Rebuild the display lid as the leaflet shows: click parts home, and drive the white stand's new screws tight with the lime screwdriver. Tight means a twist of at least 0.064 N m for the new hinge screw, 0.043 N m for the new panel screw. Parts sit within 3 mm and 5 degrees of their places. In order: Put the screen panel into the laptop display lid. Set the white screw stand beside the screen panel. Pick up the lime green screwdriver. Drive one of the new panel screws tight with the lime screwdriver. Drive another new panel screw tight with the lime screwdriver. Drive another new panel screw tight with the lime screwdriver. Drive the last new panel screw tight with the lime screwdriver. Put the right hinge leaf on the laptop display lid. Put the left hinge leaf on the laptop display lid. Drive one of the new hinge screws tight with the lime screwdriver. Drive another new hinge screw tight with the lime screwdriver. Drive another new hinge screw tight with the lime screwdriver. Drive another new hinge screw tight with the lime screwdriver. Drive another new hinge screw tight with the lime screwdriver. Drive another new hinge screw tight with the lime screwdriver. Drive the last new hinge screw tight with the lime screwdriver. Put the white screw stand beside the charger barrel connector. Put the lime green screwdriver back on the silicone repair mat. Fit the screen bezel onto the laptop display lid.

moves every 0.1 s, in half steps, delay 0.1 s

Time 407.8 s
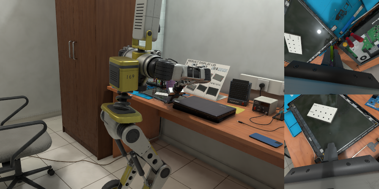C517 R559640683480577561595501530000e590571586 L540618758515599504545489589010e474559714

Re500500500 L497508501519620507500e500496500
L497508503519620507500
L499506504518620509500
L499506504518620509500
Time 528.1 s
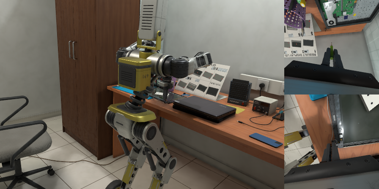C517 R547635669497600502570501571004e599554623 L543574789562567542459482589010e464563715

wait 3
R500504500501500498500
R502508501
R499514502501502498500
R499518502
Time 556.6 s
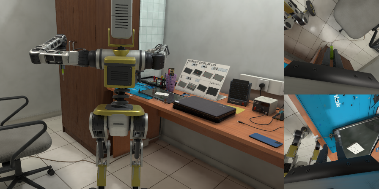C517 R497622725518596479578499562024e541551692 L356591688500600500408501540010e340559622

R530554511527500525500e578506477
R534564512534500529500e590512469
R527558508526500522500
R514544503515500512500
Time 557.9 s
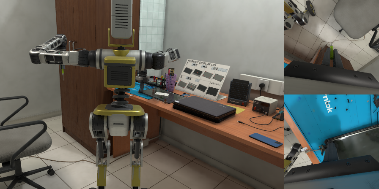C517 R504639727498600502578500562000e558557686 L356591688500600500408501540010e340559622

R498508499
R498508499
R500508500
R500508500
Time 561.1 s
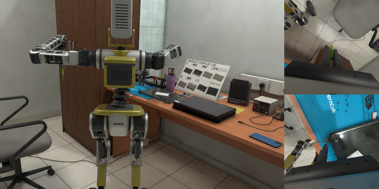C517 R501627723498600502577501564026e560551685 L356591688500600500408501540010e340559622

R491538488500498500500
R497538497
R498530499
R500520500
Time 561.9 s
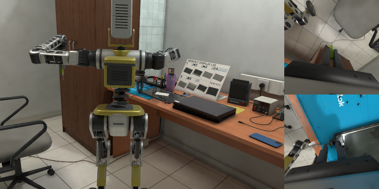C517 R499637721498600502576501564026e559555686 L356591688500600500408501540010e340559622

hold
R500500500500500500474
hold
hold
hold
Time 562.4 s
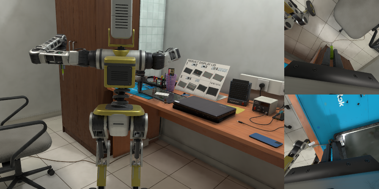C517 R499637721498600502576501564004e559555686 L356591688500600500408501540010e340559622

hold
hold
R500498500
R500492500
R500484500
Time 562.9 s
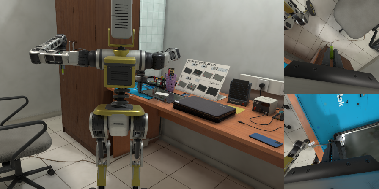C517 R499636721498600502577500564004e559555686 L356591688500600500408501540010e340559622

R500478500
R500480500e498480499
R500484500e498484499
hold
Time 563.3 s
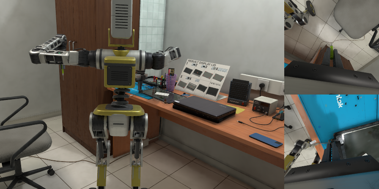C517 R499632721498600502576501564004e559552685 L356591688500600500408500540010e340559622

hold
hold
hold
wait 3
R500506500
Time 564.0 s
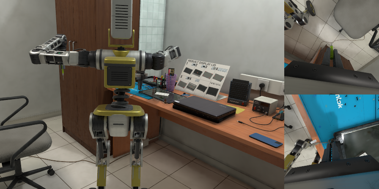C517 R499632721498600502576501564004e559552685 L356591688500600500408501540010e340559622

R500512500502502501500
R500518500504502501500
R500520500504502501500
R499516502502502501500
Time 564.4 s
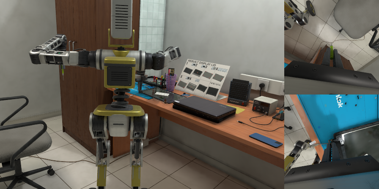C517 R499635721497600503577500564004e559554685 L356591688500600500408501540010e340559622

R499510502
hold
hold
hold
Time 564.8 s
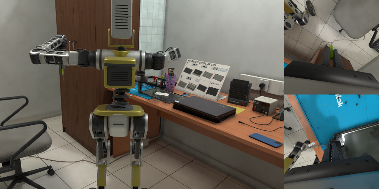C517 R499636721497600504578500563004e559554685 L356591688500600500408501540010e340559622

hold
R500504500
R500508500
R500508500
R500506500
hold
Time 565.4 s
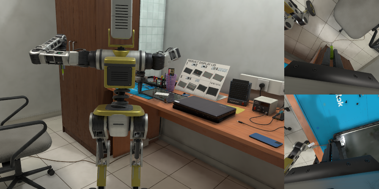C517 R499637721498600504578499563004e559555686 L356591688500600500408500540010e340559622

hold
R497504501
hold
hold
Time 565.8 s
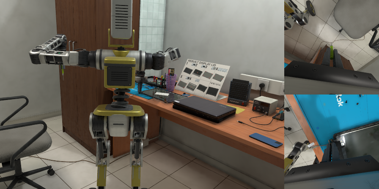C517 R499638721498600504578499563004e558555686 L356591688500600500408500540010e340559622

R497502503
hold
R499502502499498502500
hold
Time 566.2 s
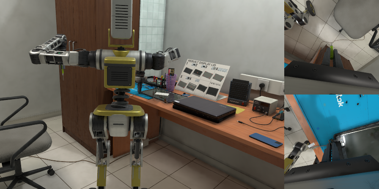C517 R499638721498600504578500563004e558555686 L356591688500600500408500540010e340559622

hold
R499500502
R499496502
R497492501
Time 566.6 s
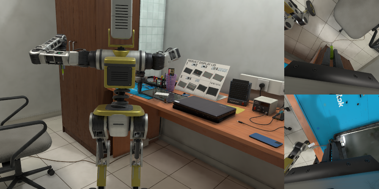C517 R499638721497600504577500563004e558555686 L356591688500600500408501540010e340559622

R497490501
hold
hold
R497498501
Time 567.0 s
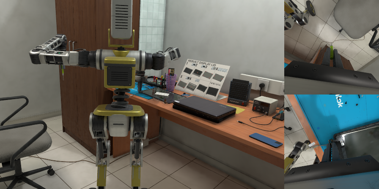C517 R499636721497600503578500563004e559554686 L356591688500600500408500540010e340559622

hold
hold
R500498500501496503500
R500496500501492503500
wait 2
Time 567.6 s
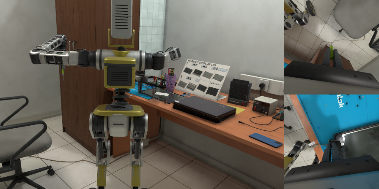C517 R499636721496600504576501565004e559554685 L356591688500600500408500540010e340559622

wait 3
R500502500
R500504500
hold
R500504500
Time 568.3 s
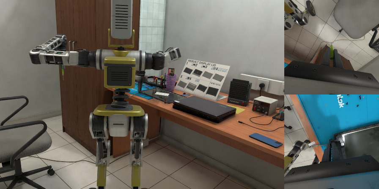C517 R499636721496600504576500566004e559555685 L356591688500600500408501540010e340559622

R500504500
R500504500
R498504499
hold
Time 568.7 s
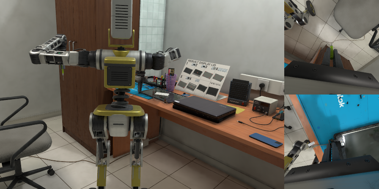C517 R499637721496600504576500566004e559555685 L356591688500600500408500540010e340559622

R499502502
hold
hold
hold
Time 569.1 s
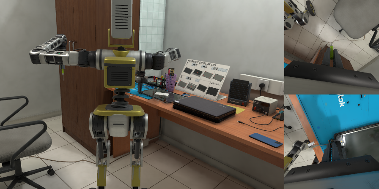C517 R499637721497600503575500566004e559555685 L356591688500600500408500540010e340559622

R499502502
hold
R499504502
R499504502
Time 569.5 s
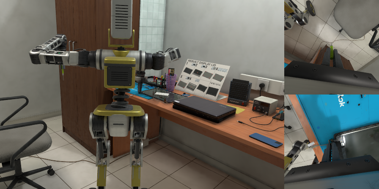C517 R499638721497600504576500566004e559555685 L356591688500600500408500540010e340559622

hold
hold
hold
R499506502
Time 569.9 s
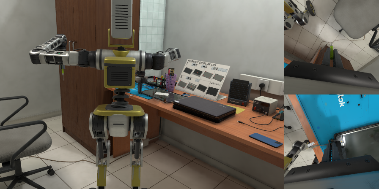C517 R499638721497600504576500566004e559555686 L356591688500600500408500540010e340559622

hold
hold
R500508500
hold
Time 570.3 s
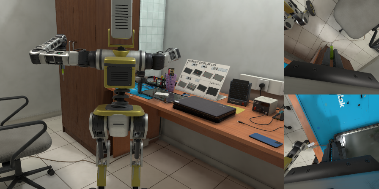C517 R499638721497600504576500566004e559556686 L356591688500600500408500540010e340559622

R500510500
hold
hold
hold
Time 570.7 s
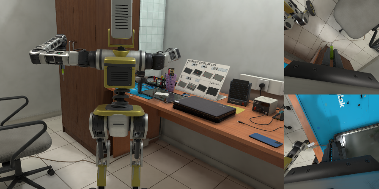C517 R499638721497600504576500566004e559556686 L356591688500600500408500540010e340559622

R500508500
R500506500
R500504500
R500502500
R500500500
R500498500
hold
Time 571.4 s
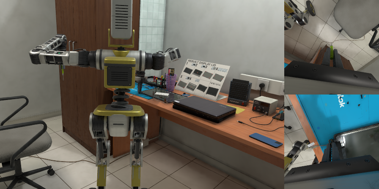C517 R499638721496600504575500566004e559555685 L356591688500600500408501540010e340559622

R500498500
hold
hold
hold
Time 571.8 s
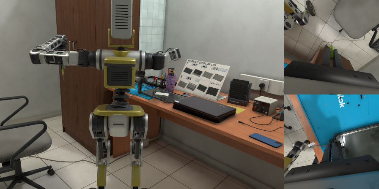C517 R499638721496600504575500566004e559555685 L356591688500600500408501540010e340559622

R500498500500500500522
hold
hold
hold
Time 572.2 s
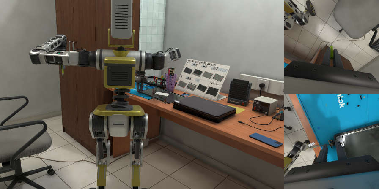C517 R499637721496600504576500566026e559555685 L356591688500600500408501540010e340559622

hold
hold
R500492500
R502478501
R503448499
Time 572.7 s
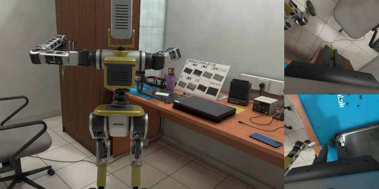C517 R499635721496600504575500566026e560554685 L356591688500600500408501540010e340559622

R503426497
R503428497
R503448497
R501472498
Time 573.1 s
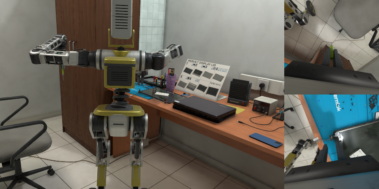C517 R500621720496600504575500566026e562548683 L356591688500600500408501540010e340559622

hold
hold
hold
B500500498
B501500492
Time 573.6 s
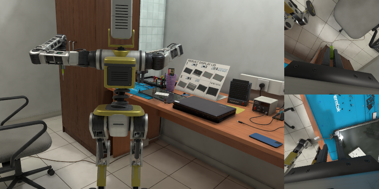C517 R500620720496600504575500566026e563547683 L356591688500600500408501540010e340559622

B502500483
B503500473
R502500501 L502500501 B504500464
B506500456
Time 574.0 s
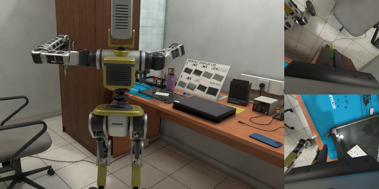C517 R507620719496600504579500561026e568547677 L361591696500600500411501546010e342559633

L501500503 B507500449
L501500503 B507499442
R503500499 B507499435
B508499430
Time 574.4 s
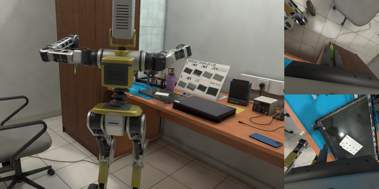C517 R525620715497600505588500547026e580547662 L378591715500600499419501559010e349559658

B509500426
B509500422
L502500501 B509499420
B510499418
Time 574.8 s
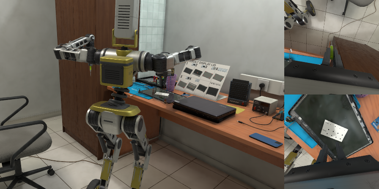C517 R549620703498600505597500526026e590547638 L405591737500600499435501576010e365559689

B510499418
B510499419
B509499421
B509500423
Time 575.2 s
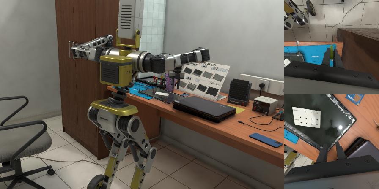C517 R572620685500600506600500502026e596547612 L441591753500600499456501590010e389559716

B508500427
B508500432
B507499438
L498500499 B507499445
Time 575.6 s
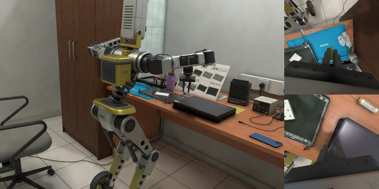C517 R587620665501600506598500480026e595547590 L474591760500600499476501597010e414559734

B506500452
R499500502 B505500459
B504500468
B503500477
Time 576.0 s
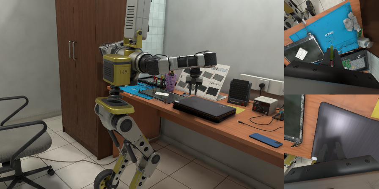C517 R594620651502600506594500467026e592547577 L495591760500600499490501599010e431559742

L497500501 B501500486
R499500502
hold
hold
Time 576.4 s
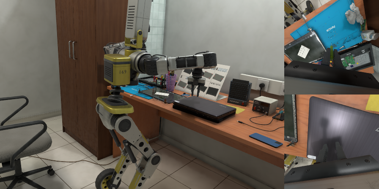C517 R596620647502600506593500464026e591548574 L500591760500600500493500600010e434559743

L500500500
hold
hold
L514506486500504500500
L532512469500510500500
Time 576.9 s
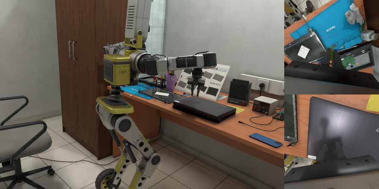C517 R596620647502600505593500464026e591548574 L500591760500600499493501600010e435559743

L556520446500520500500
L573526427500526500500
L584532416502528501500
L587532412502530501500
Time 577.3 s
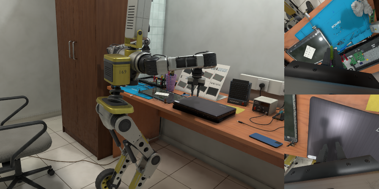C517 R596620647502600505593500464026e591548574 L513595747500600500509500600010e447564747

L587532412499530502500e599518508
L586532414499530502500e599508502
L586530414500530500500e599498496
L586530414500530500500e602496488
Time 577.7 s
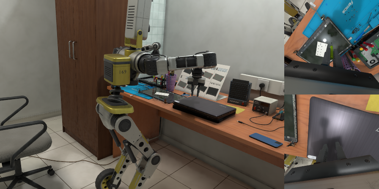C517 R596620647502600505593500464026e591547574 L532603728498600501531500595010e469566747

L586530416500528500500
L581530419498528499500
L561524437499522497500
L540516459501514498500
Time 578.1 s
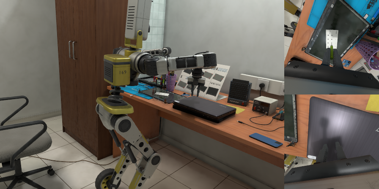C517 R596620647502600505593500464026e591548574 L550609710497600501550501586010e490568742

L519506482500506500500
L506502494
hold
hold
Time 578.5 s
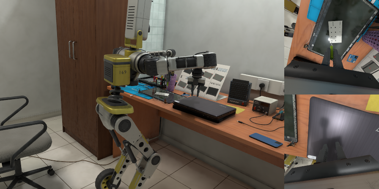C517 R596620647502600505593500464026e591548574 L554611706498600501554500584010e493568740

hold
L499508502
L499518502
L500526500
L500528500
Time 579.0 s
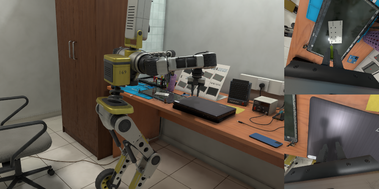C517 R596620647502600505593500464026e591548574 L554614706498600501554500584010e492570740

L500518500
hold
L502490501
L500480500
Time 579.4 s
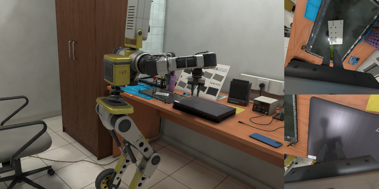C517 R596620647502600505593500464026e591548574 L554615706498600501554500584010e492571740

L500476500
L500480500
hold
L500496500
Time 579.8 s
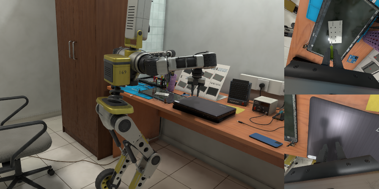C517 R596620647502600505593500464026e591548574 L554612706498600501554500584010e493569740

hold
hold
hold
hold
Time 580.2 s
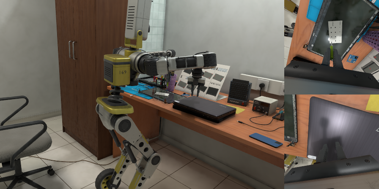C517 R596620647502600505593500464026e591548574 L554611706498600501554500584010e493569740

L501500492500484500500
L502500484501464498500
L502500471503436499500e515492493
L501502462503410499500e517482494
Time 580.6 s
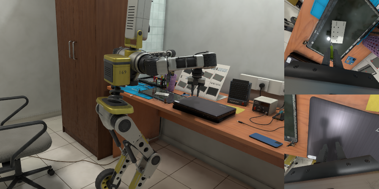C517 R596620647502600505593500464026e591548574 L554611703498600501529499596010e494569740

L500502453503394499500
L500500453503388499500
L501500451501388498500
L500502453501388498500
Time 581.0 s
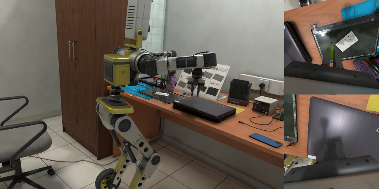C517 R596620647502600505593500464026e591548574 L554612693498600501451498587010e499568737

L500502453503388499500e527486484
L503500452503388499500e527482484
L503500452503386499500e528494481
L500502453503388499500
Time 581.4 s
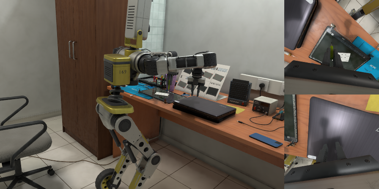C517 R596620647502600505593500464026e591547574 L554612683498600502403498522010e505567733

L500506460503402499500
L502508467501418498500
L501512479500448500500
L499512491500476500500
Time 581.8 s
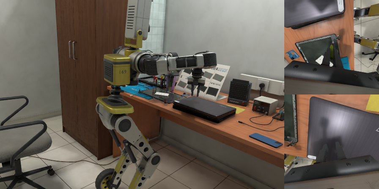C517 R596620647502600505593500464026e591548574 L554614675498600502407499464010e509568729

L499508497
L500502500500498500500
hold
hold
